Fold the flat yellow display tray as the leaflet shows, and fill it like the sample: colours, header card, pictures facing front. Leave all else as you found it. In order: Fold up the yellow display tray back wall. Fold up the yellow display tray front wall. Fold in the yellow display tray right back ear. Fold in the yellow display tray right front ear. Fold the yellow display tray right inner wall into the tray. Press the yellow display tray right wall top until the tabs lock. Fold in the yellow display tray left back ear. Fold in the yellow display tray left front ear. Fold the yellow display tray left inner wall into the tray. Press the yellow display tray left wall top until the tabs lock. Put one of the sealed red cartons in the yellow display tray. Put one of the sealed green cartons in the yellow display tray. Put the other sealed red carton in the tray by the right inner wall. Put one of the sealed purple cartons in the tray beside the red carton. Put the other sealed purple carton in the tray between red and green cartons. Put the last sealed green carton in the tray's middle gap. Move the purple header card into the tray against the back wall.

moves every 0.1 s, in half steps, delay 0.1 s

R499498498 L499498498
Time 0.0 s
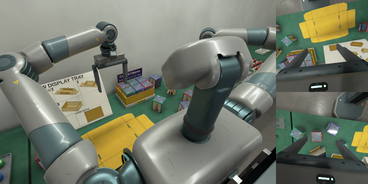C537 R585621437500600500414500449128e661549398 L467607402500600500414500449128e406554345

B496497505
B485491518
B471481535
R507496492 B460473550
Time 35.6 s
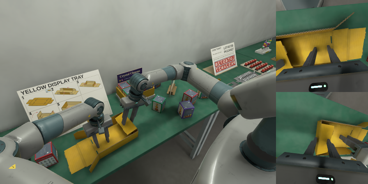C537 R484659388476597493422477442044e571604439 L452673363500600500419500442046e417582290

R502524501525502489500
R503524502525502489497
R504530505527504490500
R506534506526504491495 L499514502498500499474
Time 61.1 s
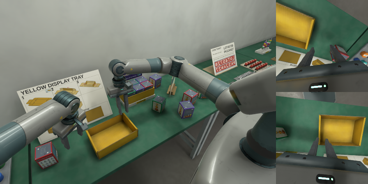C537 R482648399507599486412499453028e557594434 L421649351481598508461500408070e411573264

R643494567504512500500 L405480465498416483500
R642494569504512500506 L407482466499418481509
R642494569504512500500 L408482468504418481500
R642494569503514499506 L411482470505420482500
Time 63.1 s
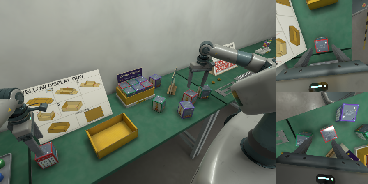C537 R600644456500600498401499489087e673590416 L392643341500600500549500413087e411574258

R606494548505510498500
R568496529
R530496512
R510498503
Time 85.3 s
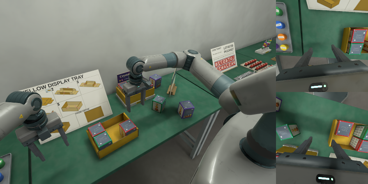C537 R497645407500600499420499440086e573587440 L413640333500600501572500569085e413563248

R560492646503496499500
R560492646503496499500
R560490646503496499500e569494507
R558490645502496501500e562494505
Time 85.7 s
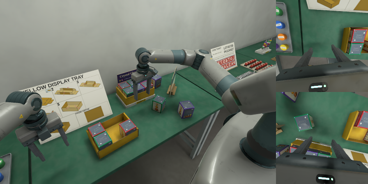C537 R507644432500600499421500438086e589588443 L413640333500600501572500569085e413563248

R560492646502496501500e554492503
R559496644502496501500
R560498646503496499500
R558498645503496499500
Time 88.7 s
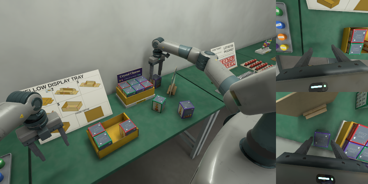C537 R534653500500600500424500435077e598591444 L414640333500600500572500569085e413563248

R502516497500500500497
R501506498
R501502498500500500497
hold
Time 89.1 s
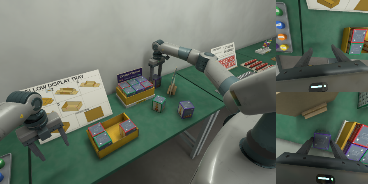C537 R534657500500600500424500435071e598593444 L414640333500600500572500569085e413563248

R501498498500500500497
hold
R501498498500500500497
R502486497
R502468497
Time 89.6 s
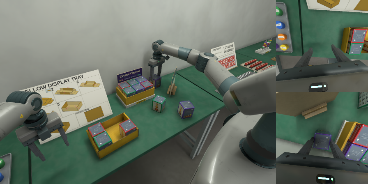C537 R534657500500600500424500435068e598593444 L414640333500600500572500569085e413563248

R494438485
R484410468
R472386448500502500500
R465370432
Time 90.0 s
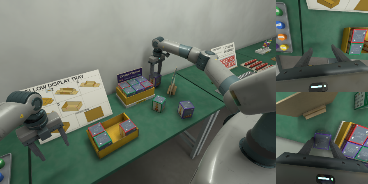C537 R533649498500600500424500435067e598589444 L414640333500600500572500569085e413563248

R456378415500502500500
R445404395500502500500e481456496
R434440377500504500500e479474497
R426468364e471486498
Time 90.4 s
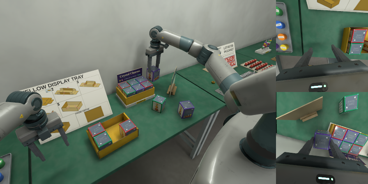C537 R526629486500600500423500436067e598581443 L414640333500600500572500569085e413563248

R422488357e463496497
R422496354497504501500e456498496
R423500353
R423500353497504501500e436486491
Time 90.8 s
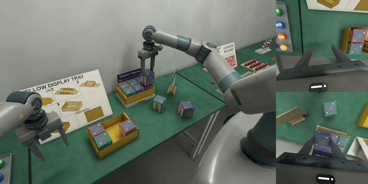C537 R513626463500600501422500437067e594579443 L414640333500600500572500569085e413563248

R423500353e429476487
R420500353498504499500e420472482
R422504354e411480479
R422506354497504501500e405488476
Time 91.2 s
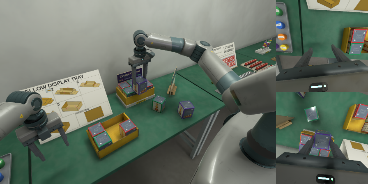C537 R500626439500600501421500439067e583575441 L413640333500600500572500569085e413563248

R423510355499504502500
R423510355
R423512355499504502500
R423512355
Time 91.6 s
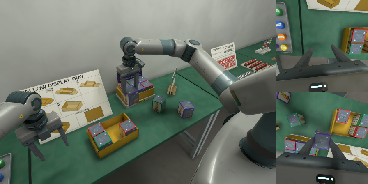C537 R487627415500600501419500441067e567573436 L413640333500600500572500569085e413563248

R436514377
R456514415
R479512456
hold
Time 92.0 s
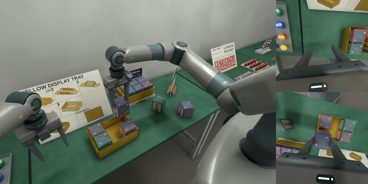C537 R475630394500600501418500442067e551573429 L413640333500600500572500569085e413563248

hold
hold
hold
hold
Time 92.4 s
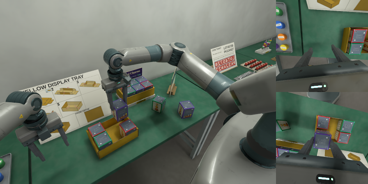C537 R474631392500600500418500442067e550574429 L413640333500600500572500569085e413563248

hold
R503498502500502500500
R505498503
hold
hold
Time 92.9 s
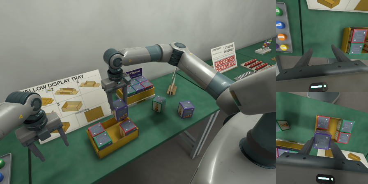C537 R474631392500600500418500443067e550574429 L413640333500600501572500569085e413563248

R504498500
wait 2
R505508498
R505518498500498500500
R505534498
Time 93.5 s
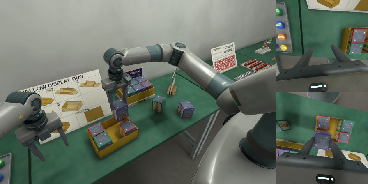C537 R474631392500600500418500443067e550574429 L413640333500600501572500569085e413563248

R504548500e498526503
R504562500e500532504
R504570500
R507572499
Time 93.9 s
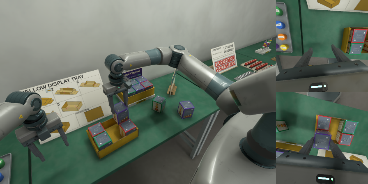C537 R474638392500600500418500442067e550577430 L413640333500600501572500569085e413563248

R509570500
R509562500
R509554500
R506536501
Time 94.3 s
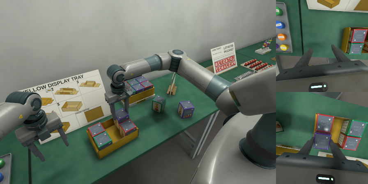C537 R475651392500600500418500442067e551584431 L413640333500600501572500569085e413563248

R504524500
R504510500
hold
R504500500
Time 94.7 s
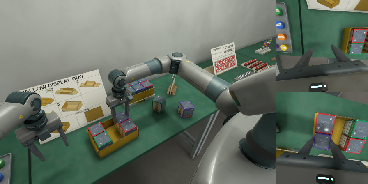C537 R476656392500600500418500442067e551588431 L413640333500600501572500569085e413563248

hold
hold
R503500499501500498517
hold
R503500499
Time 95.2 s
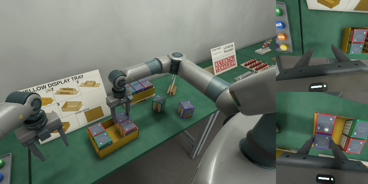C537 R476656392500600500418500442084e551588431 L413640333500600501572500569085e413563248

R503498499500500500500
R503486499
R503462499
R520446505500510500500
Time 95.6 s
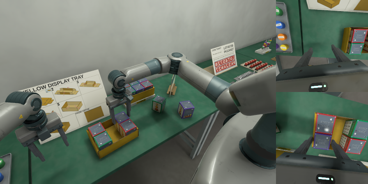C537 R476655392500600500418500442084e551588431 L413640333500600500572500569085e413563248

R554442514500528500500
R592454524500550500500
R625470534500568500500
R643484540500580500500e630488546
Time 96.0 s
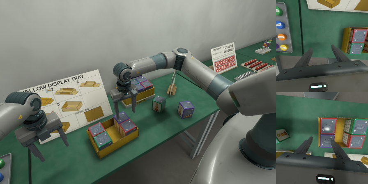C537 R485647394500600500409500458084e557583434 L413640333500600501572499569085e413563248

R652492540498584499500e642492541
R653494538498586499500e650492535
R653494538498586499500e655498526
R652494540500586500500e657500515
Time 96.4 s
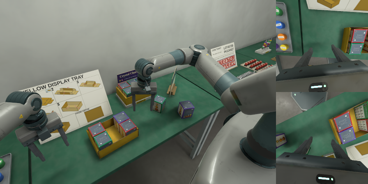C537 R509645401499600500400499505084e581581441 L413640333500600500572500569085e413563248

R652494540498586499500e664502506
R652494540498584499503
R653494538498584499500
R653494538499584497500
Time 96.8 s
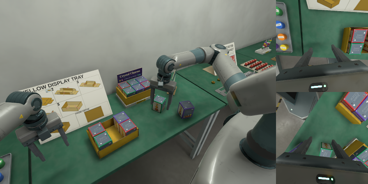C537 R534644408499600500414499552087e609581443 L414640333500600500572500569085e413564248

R653494538499586497500
R650494539499586497500
R650494539501584498500
R629494532501572498500
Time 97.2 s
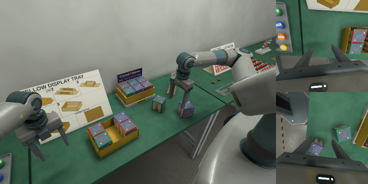C537 R560644415499600500450500586087e638584437 L414640333500600500572500569085e413564248

R593496523501552498500
R551498511501528498500
R520498505501512498500
hold
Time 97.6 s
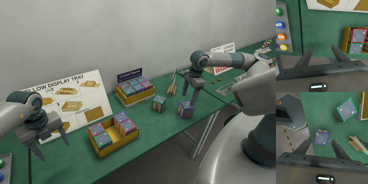C537 R575643418499600500477500597087e658587427 L414640333500600500572500569085e413564248

hold
R501498498
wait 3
R499498497
R498498496
